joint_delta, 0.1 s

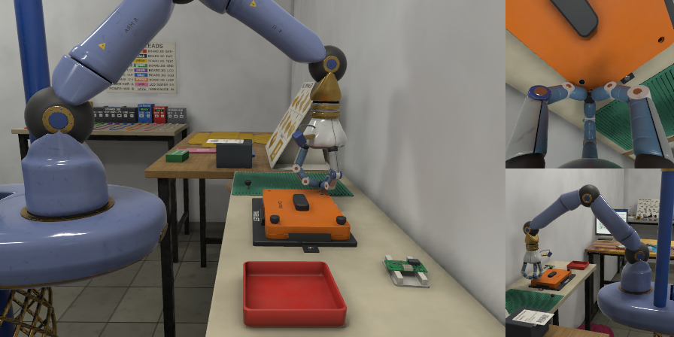R joints -22 34 -18 92 12 55 -107, 554 78 839, 1 0 -100, -30 95 0, 9, tips 0 -13 132, 11 5 131, -12 7 132. Torso joints 427. Base. Camera 398 -673 1047, 1 98 -22, 100 -1 1

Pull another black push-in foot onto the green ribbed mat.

R545492565502451493277491t500510493i487494491m514491488 B500500500
